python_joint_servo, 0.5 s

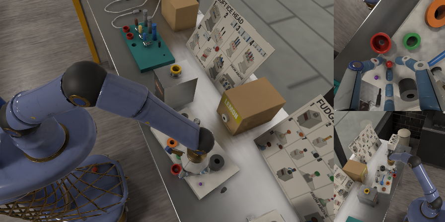R joints 29 46 0 86 0 48 -50, 526 -256 43, 0 0 -100, 93 36 0, 33, tips 0 -25 147, 21 12 146, -21 12 147. Torso joints 585. Camera 343 -461 847, 19 50 -84, 94 -34 1
arm.servo_j([0.506, 0.798, 0.003, 1.507, 0.000, 0.833, -0.869])
arm.gripper.move(0.033)
arm.move_thumb(0.000, -0.025, 0.147)
arm.move_index(0.021, 0.012, 0.146)
arm.move_middle(-0.021, 0.012, 0.147)
torso.move(0.585)

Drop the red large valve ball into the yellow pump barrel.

arm.servo_j([0.506, 0.803, 0.003, 1.507, 0.000, 0.828, -0.869])
arm.gripper.move(0.029)
arm.move_thumb(0.000, -0.021, 0.147)
arm.move_index(0.019, 0.011, 0.147)
arm.move_middle(-0.018, 0.010, 0.147)
